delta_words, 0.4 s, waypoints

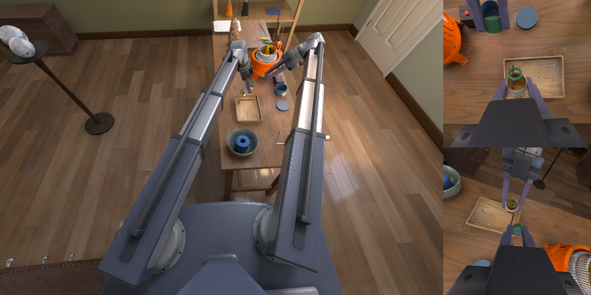R 241 613 777, -71 71 0, -18 -19 96, 21. L 146 670 747, 31 95 7, 9 4 -99, 38. Camera 1551, 0 87 49, 100 0 0

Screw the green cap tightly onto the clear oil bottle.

R left 6 up 34 near 25 tipaway 23 ccw 19 tipleft 10 close 20 L left 1 down 9 away 2 tipnear 3 cw 5 tipleft 9 close 10
